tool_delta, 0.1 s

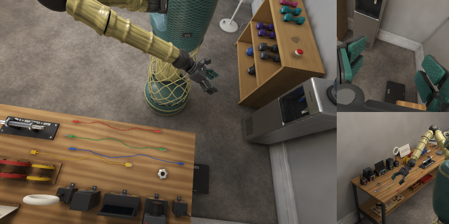R 311 676 443, 84 50 -19, -17 -10 -98, 89. Base. Camera 1055, 10 92 37, 99 -11 0

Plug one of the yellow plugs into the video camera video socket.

R463536486501495500495 B500500500
